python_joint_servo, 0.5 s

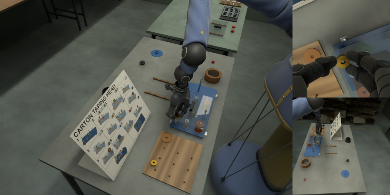R joints 116 8 -118 108 -59 17 -37, 657 103 103, 0 0 -100, -69 -72 0, 16, tips 0 -20 176, 15 18 178, -15 19 178. Torso joints 646. Base. Camera 760 756 903, 5 -69 -73, -100 -8 0
arm.servo_j([2.017, 0.131, -2.066, 1.886, -1.032, 0.293, -0.652])
arm.gripper.move(0.016)
arm.move_thumb(0.000, -0.020, 0.176)
arm.move_index(0.015, 0.018, 0.178)
arm.move_middle(-0.015, 0.019, 0.178)
torso.move(0.646)
base.move(0.000, 0.000, 0.000)

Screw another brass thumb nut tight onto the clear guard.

arm.servo_j([1.946, 0.166, -1.977, 1.876, -1.140, 0.251, 0.296])
arm.gripper.move(0.001)
arm.move_thumb(0.000, -0.009, 0.172)
arm.move_index(0.015, 0.009, 0.175)
arm.move_middle(-0.015, 0.007, 0.174)
